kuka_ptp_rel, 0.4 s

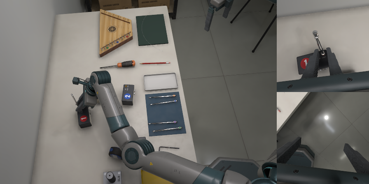R joints 98 39 -83 70 -88 103 -148, 721 -334 213, 0 0 -100, 0 -100 0, 128. L joints 70 27 -49 55 24 -92 -111, 859 459 73, 32 46 -83, 83 -56 1, 23. Torso joints 628. Camera 228 550 1126, 41 -30 -86, -64 -77 -4

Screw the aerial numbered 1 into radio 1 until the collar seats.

R: PTP_REL {A1 0.03, A2 0.06, A3 0.01, A4 0.13, A5 0.01, A6 0.03, A7 0.09}
L: PTP_REL {A1 3.21, A2 -4.79, A3 -0.21, A4 -10.98, A5 -2.70, A6 -0.08, A7 5.75}
